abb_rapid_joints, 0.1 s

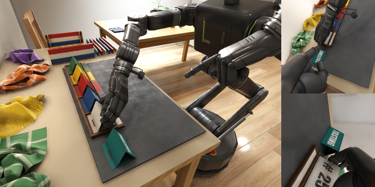R joints 99 7 -94 66 63 -31 -32, 714 105 792, 73 -3 -68, 2 100 -2, 94, tips 15 -9 124, 20 101 126, 4 101 126, -13 99 122, -28 98 106. L joints 85 71 -37 109 98 -94 -2, 464 330 949, -6 6 -100, -76 64 9, 0, tips 26 -83 87, 27 -144 97, 5 -40 64, -10 -38 58, -21 -38 54. Torso joints 135. Base. Camera 812 517 1162, -40 -71 -58, -88 48 2
T_ROB_R: MoveAbsJ [99.2,7.2,-93.7,66.0,62.8,-30.8,-31.7], vmax, fine, tool0;
T_ROB_R: g_MoveTo 94.5;
T_ROB_R: Set_thumb [14.7,-8.5,124.1];
T_ROB_R: Set_index [20.5,101.1,125.7];
T_ROB_R: Set_middle [3.7,100.9,125.8];
T_ROB_R: Set_ring [-12.9,98.9,122.0];
T_ROB_R: Set_little [-27.8,97.8,105.8];
T_ROB_L: MoveAbsJ [85.3,70.6,-36.6,108.9,97.5,-93.7,-2.4], vmax, fine, tool0;
T_ROB_L: g_MoveTo 0.0;
T_ROB_L: Set_thumb [26.2,-83.5,87.0];
T_ROB_L: Set_index [26.9,-143.7,96.8];
T_ROB_L: Set_middle [5.4,-40.3,64.2];
T_ROB_L: Set_ring [-9.9,-37.9,58.3];
T_ROB_L: Set_little [-21.2,-37.9,54.2];
Set_torso [135.1];
Set_base [0.0,0.0,0.0];

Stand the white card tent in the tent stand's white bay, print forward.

T_ROB_R: MoveAbsJ [99.9,7.9,-93.2,69.1,60.4,-32.6,-28.5], vmax, fine, tool0;
T_ROB_R: g_MoveTo 95.2;
T_ROB_R: Set_thumb [14.8,-7.9,123.8];
T_ROB_R: Set_index [20.6,103.4,124.6];
T_ROB_R: Set_middle [3.7,102.9,125.8];
T_ROB_R: Set_ring [-12.9,101.0,122.0];
T_ROB_R: Set_little [-28.1,98.9,105.5];
T_ROB_L: Set_thumb [26.5,-83.3,87.0];
T_ROB_L: Set_index [27.0,-143.6,96.9];
T_ROB_L: Set_ring [-10.2,-37.2,59.1];
T_ROB_L: Set_little [-20.9,-38.0,54.1];
Set_base [-0.1,0.1,0.0];
